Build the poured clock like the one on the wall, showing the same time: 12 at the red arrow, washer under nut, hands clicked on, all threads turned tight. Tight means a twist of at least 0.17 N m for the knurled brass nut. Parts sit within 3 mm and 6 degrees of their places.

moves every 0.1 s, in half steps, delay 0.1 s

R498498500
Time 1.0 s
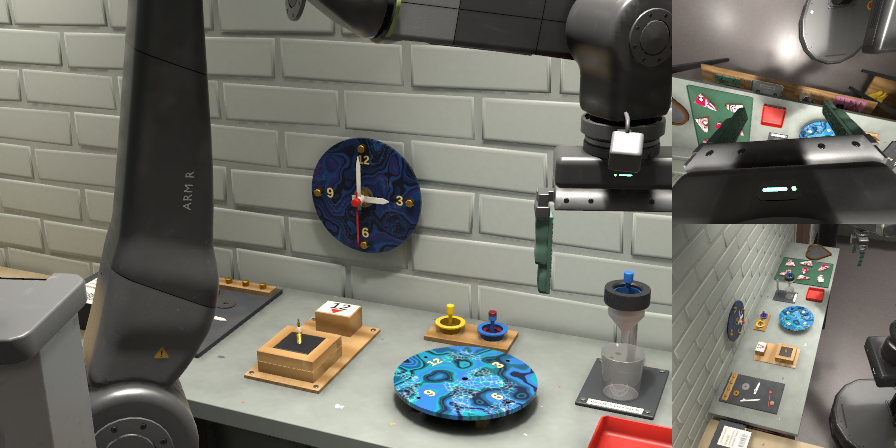C519 R558587448500600500401500516110e471500437

B501503495
B504511481
B509522464
B513531449
B515536441
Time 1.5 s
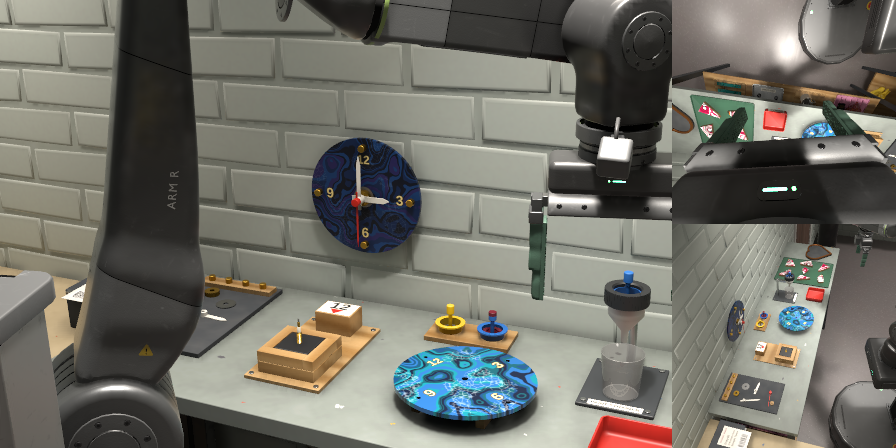C519 R554587443500600500403500523110e467500438

B515538438
B514535441
B512529451
B508520466
B504510483
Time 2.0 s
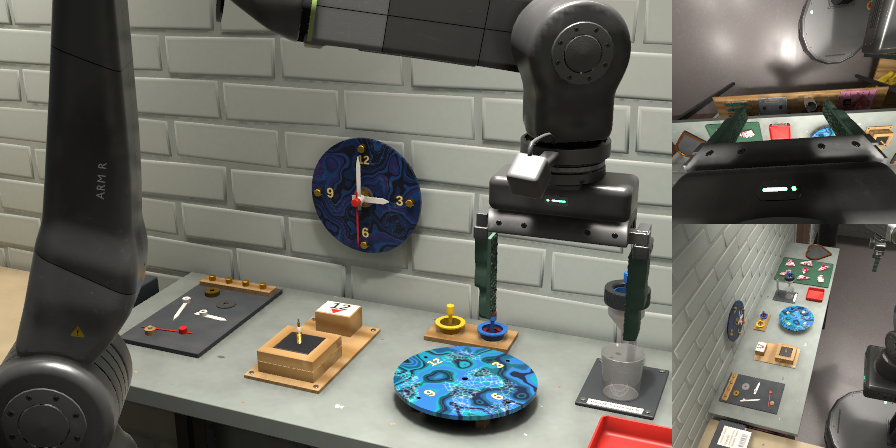C519 R542587431500600500409500542110e455500444

hold
hold
hold
hold
hold
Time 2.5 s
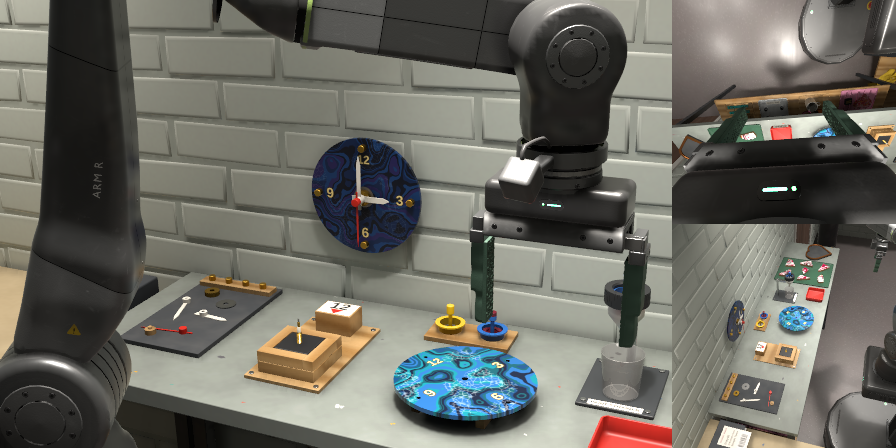C519 R541587430500600500411500545110e454500445

hold
hold
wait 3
R495506524508500500494
R491514551518500500500
R487522581533506501500
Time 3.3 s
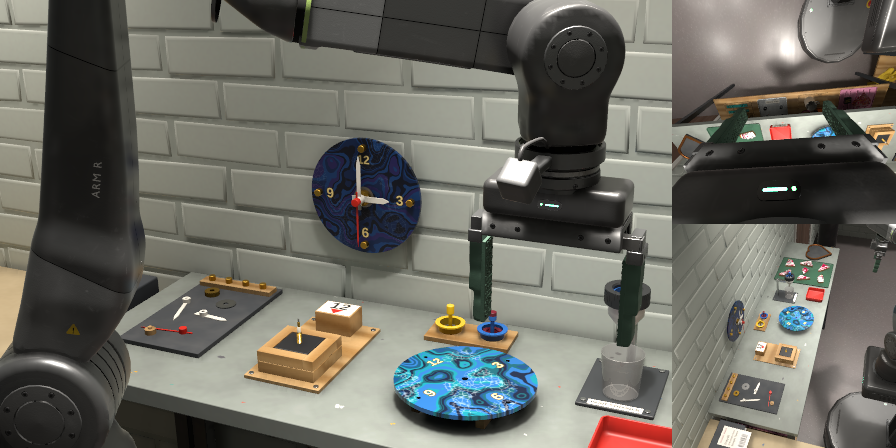C519 R540587430500600501411499545110e454500445

R485528601549514502500
R485528603558520504500
R486526597562526505500
R485526591563532509500
R486524587562534513500
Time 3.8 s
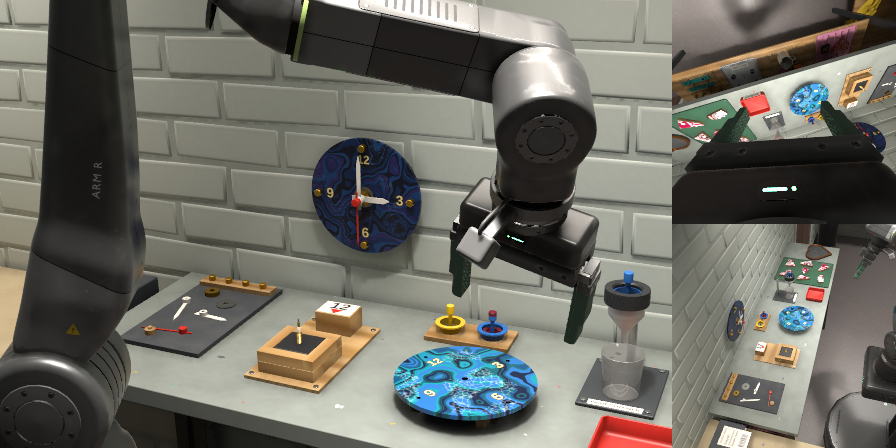C519 R537595457501589546418474552104e454500445

R487526585560536520500
R489528582558538524500
R489532582557542529500
R487538583554542533500
R487548585552542540500
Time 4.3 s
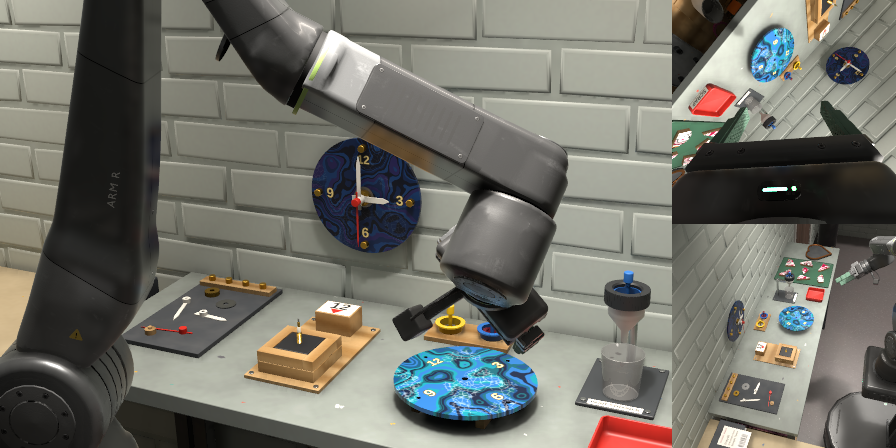C519 R534603480512552584447431550104e464503443

R487560583547542545500
R488572570537538547500
R489580555528532543500
R493568532517524533500
R495550513509516523500
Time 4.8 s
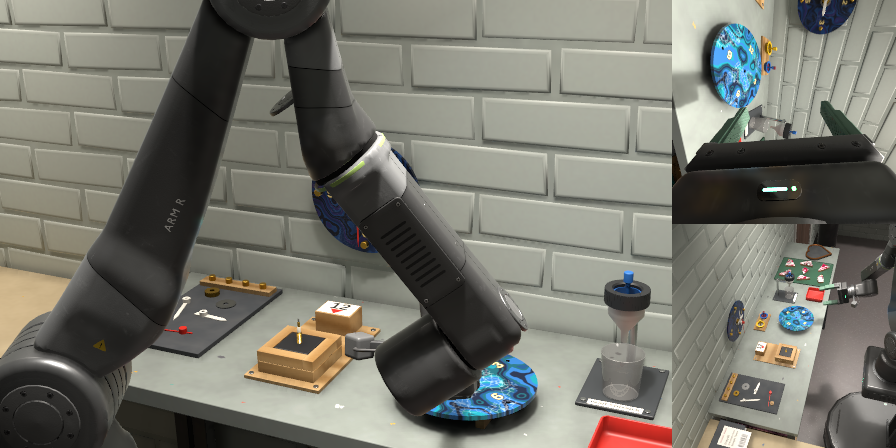C519 R532620500530526592497404528104e488514445

R495526503503508512500
R496508501501502504500
hold
hold
hold
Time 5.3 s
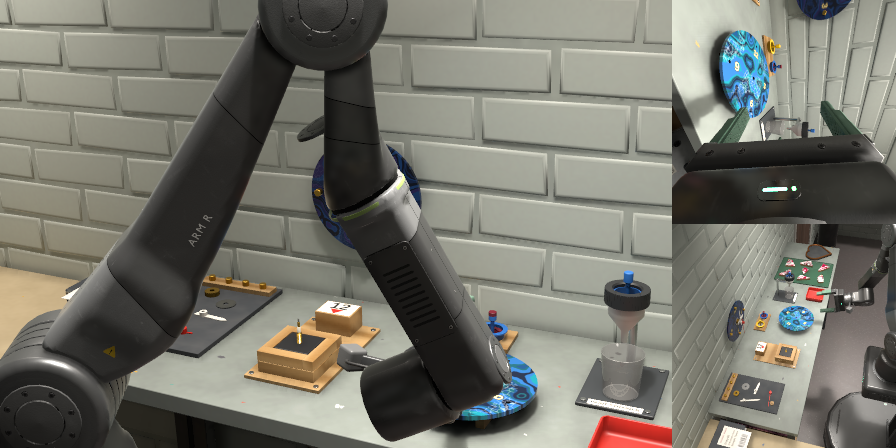C519 R531627502534526590509403524104e495519446

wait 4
R493514508
R490532512
R487544517
R486548519
R487548525
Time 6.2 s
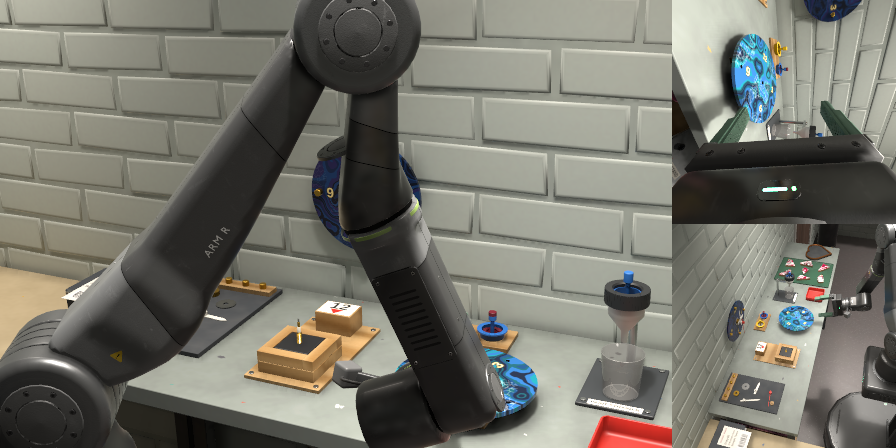C519 R530633504534526590509403524104e501524447

R492544528
R498530529
R504516530
R506510527
R505506523
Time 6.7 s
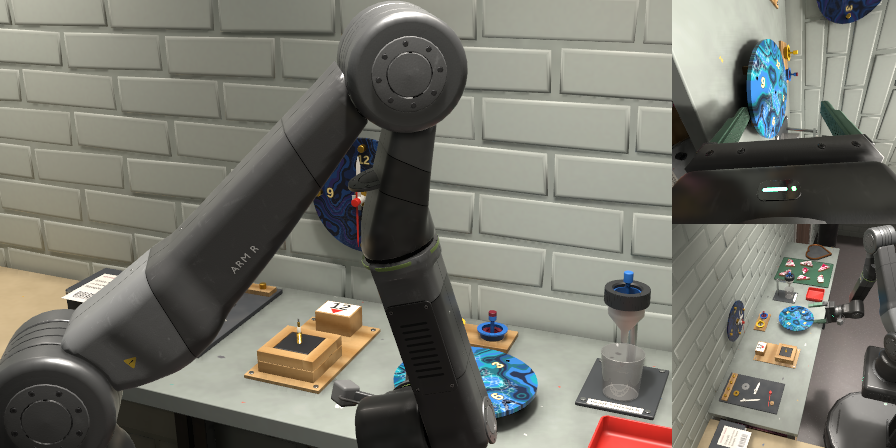C519 R529644513534526590509403524104e510534453

R503502512
hold
R500498500
hold
R498498500500500500460
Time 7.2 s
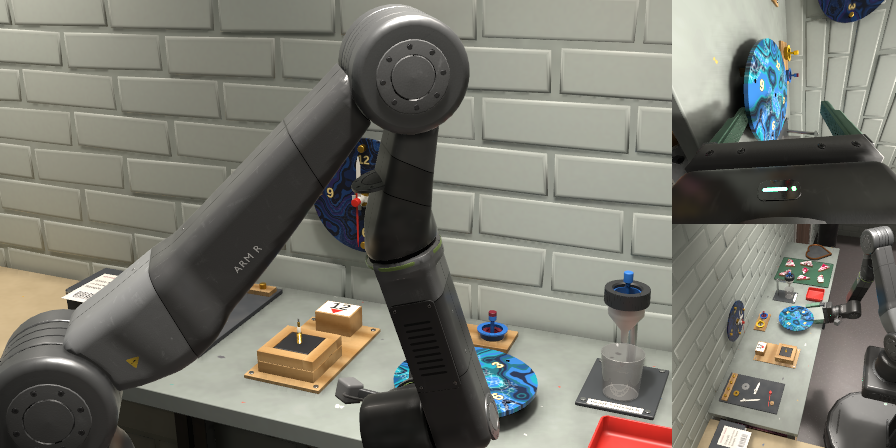C519 R530644515534526590509403524104e511535456

R498498498500500500460
R498498498500500500460
R498500500500500500460
R498500500500500500460
R498498500500500498460
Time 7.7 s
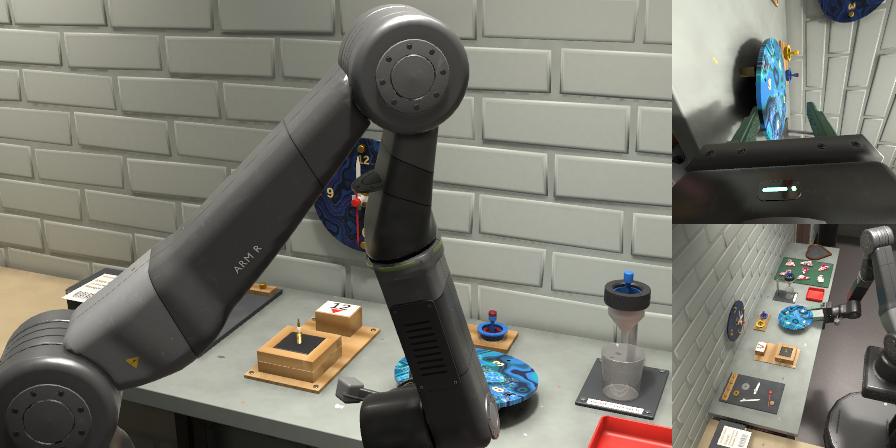C519 R530644515534526590509403524064e511535456

R498498498500500498460
R498498498500500500460
R498498500500500500460
hold
hold
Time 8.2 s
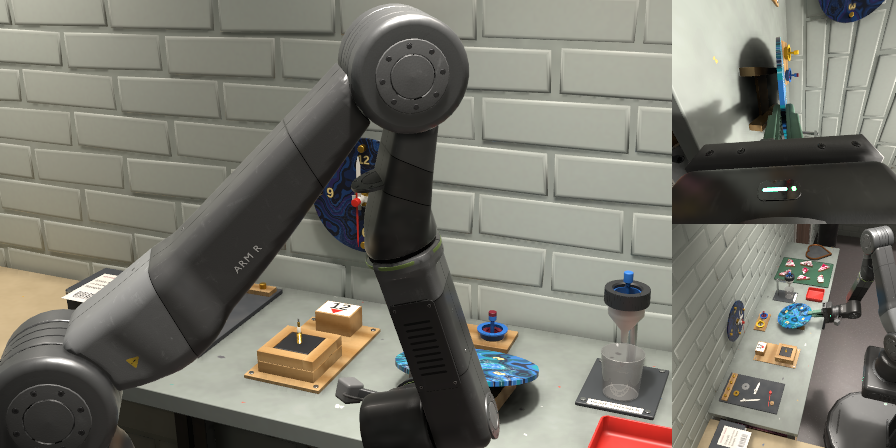C519 R530644515534526590509403525006e511535456

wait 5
R498498498
hold
R496496499
hold
hold
R500482500
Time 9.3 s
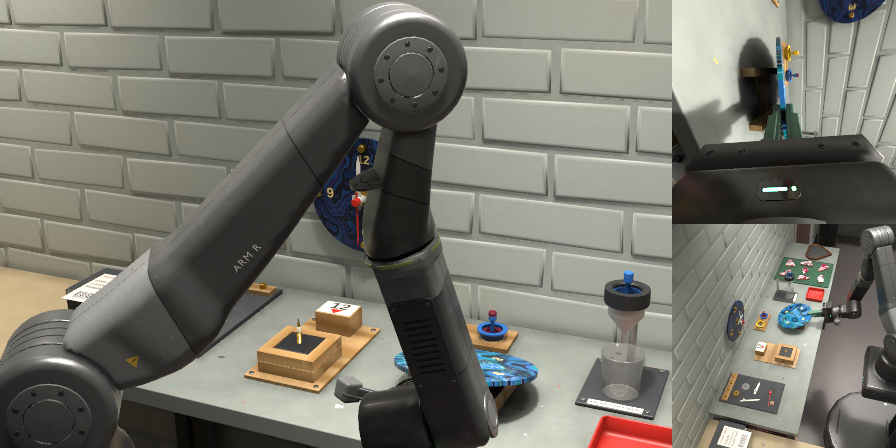C519 R530644515534526590509404525006e510535456

R496462501
R481448506502496500500
R464444514506490499500
R438456526508484498500
R416472537510478498500
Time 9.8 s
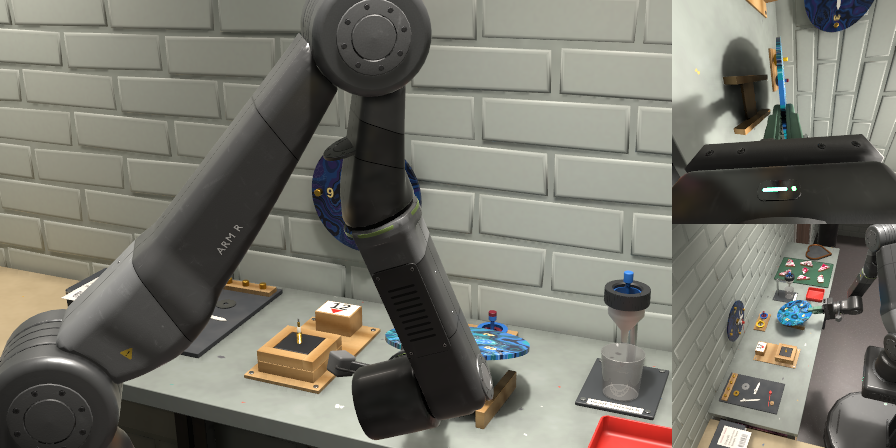C519 R526634517531525592508403524006e502526456

R404488541512472499500
R403500543512470499500
R403506545512470497500
R403506545512472497500
R407506543510476498500
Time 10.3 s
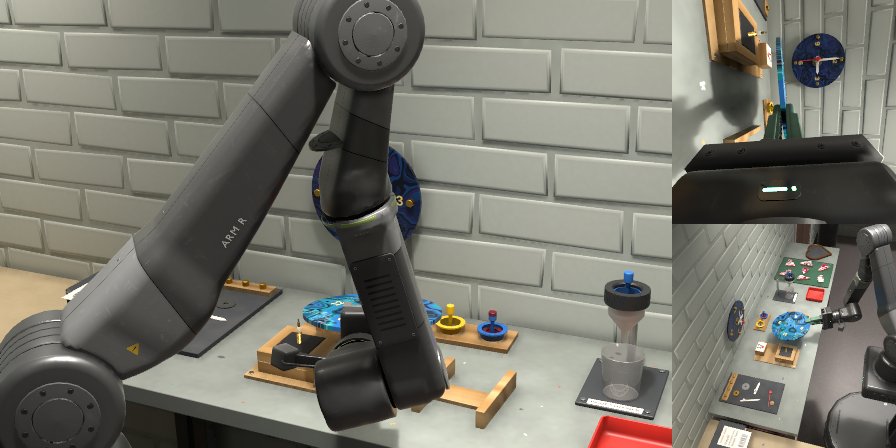C519 R501632528507516599502401515006e502528467

R412504539508480498500
R431506531506486501500
R455506518504492501500
R479504507
R492500502
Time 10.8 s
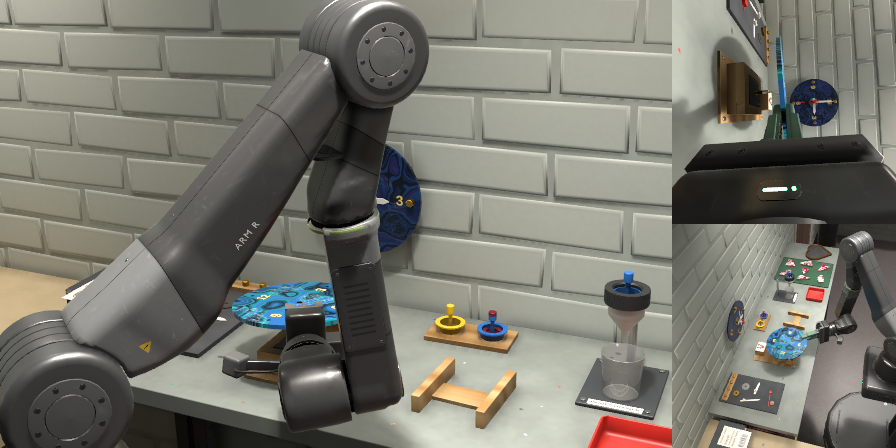C519 R481634538491509599500400509006e503535481

hold
hold
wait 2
R498498498502500500500
hold
hold
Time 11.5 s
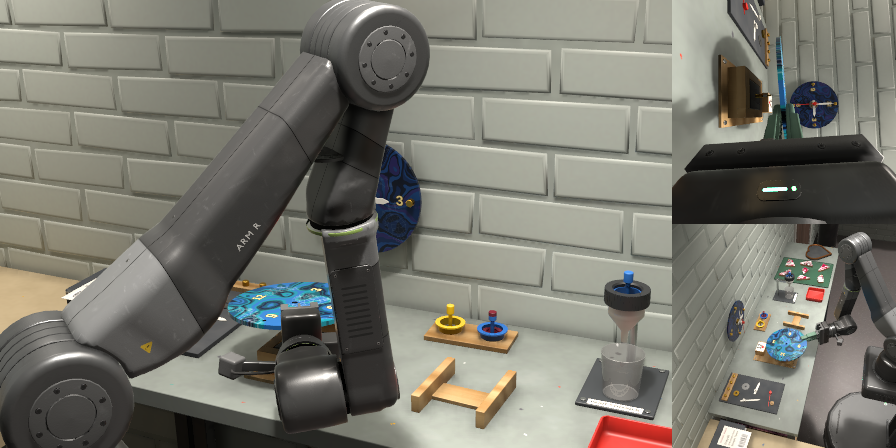C519 R481634538491509599499400509006e503536482

R502508500
R506520499
R504526499
R500526500
R498524500
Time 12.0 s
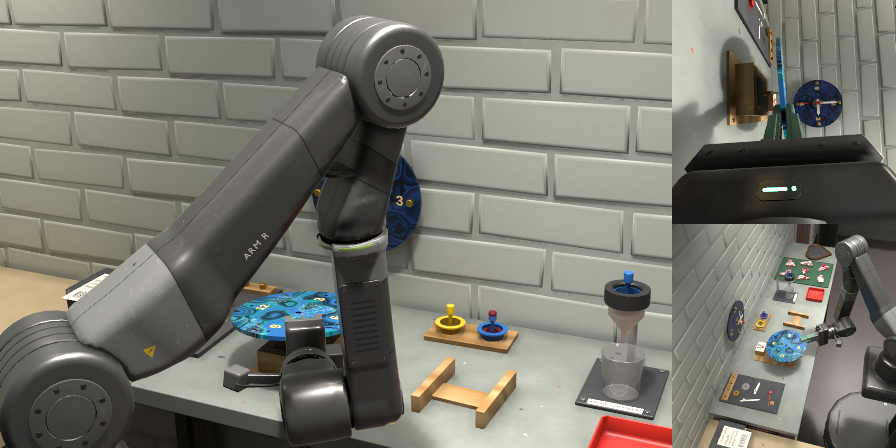C519 R482639538491509599499400509006e507541483

R498522498
R498518498
R498514498
R498512498
R498512498
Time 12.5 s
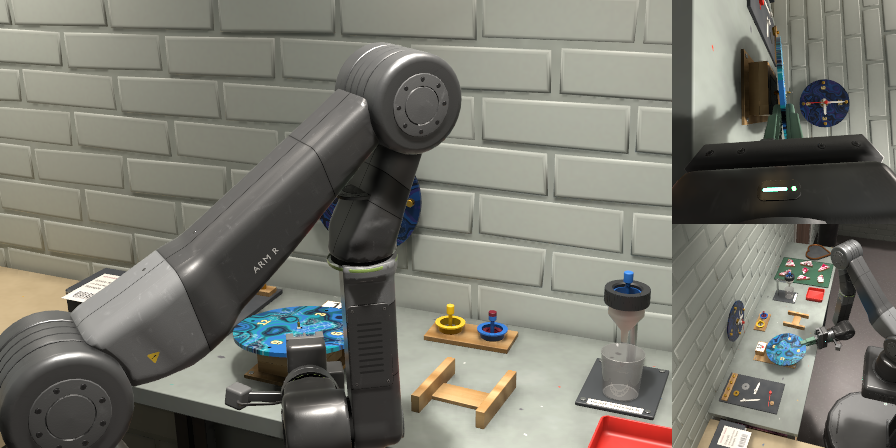C519 R482644538491509599499400509006e511548485

R498512500
R498510500
R498506498
R498500498
hold
